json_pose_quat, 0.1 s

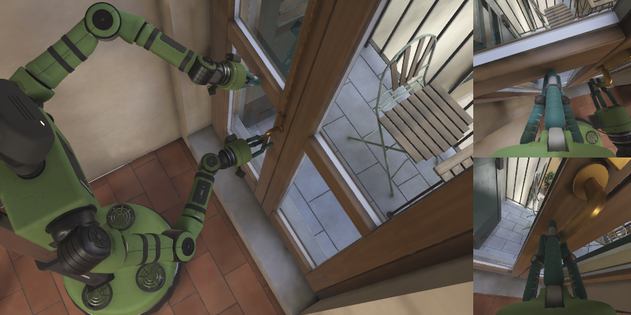R 678 -78 1000, 97 1 -24, 21 -49 85, 24. L 700 56 1171, 75 -13 -65, 6 -96 26, 3. Camera 235 -517 2384, 22 29 -93, 86 -50 4
{"right": {"position": [0.678, -0.078, 1.000], "rotation": [0.308, 0.677, 0.399, 0.536], "gripper": 0.024}, "left": {"position": [0.700, 0.056, 1.171], "rotation": [0.106, 0.904, 0.081, 0.406], "gripper": 0.003}}

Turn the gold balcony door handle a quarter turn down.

{"right": {"position": [0.683, -0.081, 0.998], "rotation": [0.311, 0.678, 0.402, 0.531], "gripper": 0.064}, "left": {"position": [0.700, 0.057, 1.170], "rotation": [0.105, 0.902, 0.080, 0.410], "gripper": 0.044}}
